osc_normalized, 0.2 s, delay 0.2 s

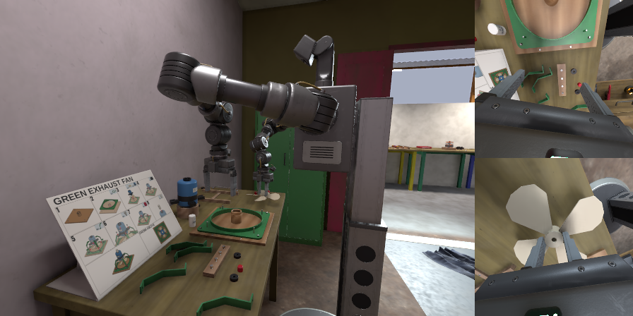R 348 -298 72, 0 1 -100, -96 29 1, 35. L 395 193 217, -1 -2 -100, -97 23 1, 110. Base. Camera 50 949 459, 34 -93 -14, -94 -34 0

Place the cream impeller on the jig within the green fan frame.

[0.044, 0.251, 0.087, 0.000, 0.000, 0.000, 1.00, 0.208, -0.161, 0.006, -0.035, -0.005, 0.222, -1.00, 0.000, 0.000, 0.000]
